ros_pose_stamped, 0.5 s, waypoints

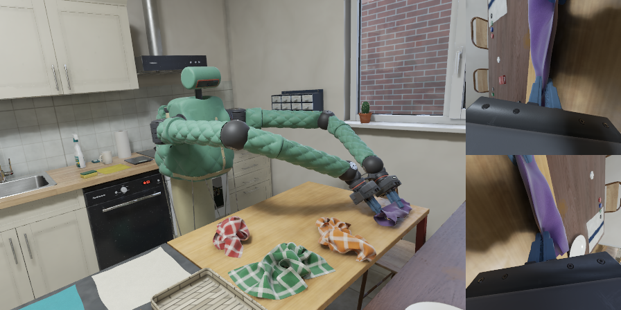R 990 211 167, 67 6 -74, 74 -5 67, 3. L 1004 345 155, 68 -25 -69, -69 9 -71, 8. Base. Camera 1498 -898 707, -77 60 -23, 63 78 -8
right_pose: {position: {x: 0.9905, y: 0.2113, z: 0.1667}, orientation: {x: 0.667, y: 0.652, z: 0.280, w: 0.228}}
right_gripper: {position: 0.0030}
left_pose: {position: {x: 1.0045, y: 0.3455, z: 0.1553}, orientation: {x: -0.582, y: 0.712, z: -0.340, w: 0.198}}
left_gripper: {position: 0.0080}
base: {forward: 0.0000, left: 0.0000, turn_left: 0.000}

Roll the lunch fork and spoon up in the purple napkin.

right_pose: {position: {x: 0.9846, y: 0.2106, z: 0.1570}, orientation: {x: 0.669, y: 0.652, z: 0.272, w: 0.230}}
right_gripper: {position: 0.0110}
left_pose: {position: {x: 1.0062, y: 0.3464, z: 0.1571}, orientation: {x: -0.589, y: 0.705, z: -0.342, w: 0.198}}
left_gripper: {position: 0.0235}
